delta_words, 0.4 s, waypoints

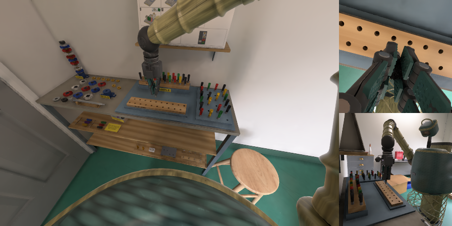R -77 356 500, 0 100 0, 98 0 -21, 8. Base. Camera 486, 0 73 68, 100 0 0

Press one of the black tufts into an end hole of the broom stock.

R left 108 down 12 away 35 tipaway 0 close 8 B500500500
